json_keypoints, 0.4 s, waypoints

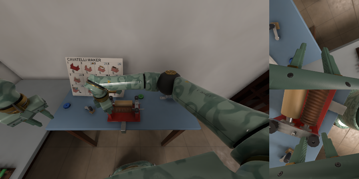R 431 85 123, 0 -2 -100, -92 -39 1, 34. L 386 351 197, 0 -1 -100, -62 79 -1, 36. Base. Camera 144 -15 592, 66 -13 -74, -19 -98 0
{"right": {"points": [431.5, 87.4, 242.9, 455.9, 96.0, 122.6, 406.3, 74.7, 123.1]}, "left": {"points": [385.7, 352.3, 317.1, 368.9, 373.4, 196.8, 403.4, 329.3, 197.3]}, "base": [0.0, 0.0, 0.000]}

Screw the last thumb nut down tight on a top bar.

{"right": {"points": [430.8, 86.9, 243.3, 439.6, 88.7, 123.3, 421.1, 80.9, 123.5]}, "left": {"points": [385.7, 352.4, 317.0, 369.0, 373.6, 196.8, 403.4, 329.4, 197.3]}, "base": [0.1, 0.0, 0.000]}
